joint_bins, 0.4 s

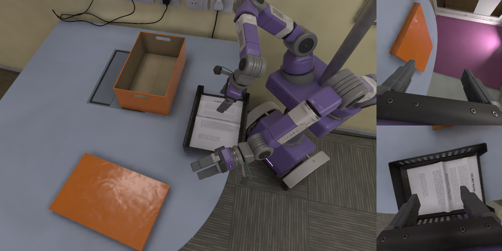R joints 21 44 64 98 106 -88 105, 497 -117 948, 24 -24 -94, -71 -71 0, 82. L joints -17 51 -19 84 -19 -28 -81, 748 82 958, 94 -25 -23, 22 -6 97, 94. Torso joints 109. Camera 926 324 1769, -26 -44 -86, -84 54 -2

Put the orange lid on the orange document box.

126 127 129 125 130 126 126 221 133 178 138 39 127 162 138 255 128
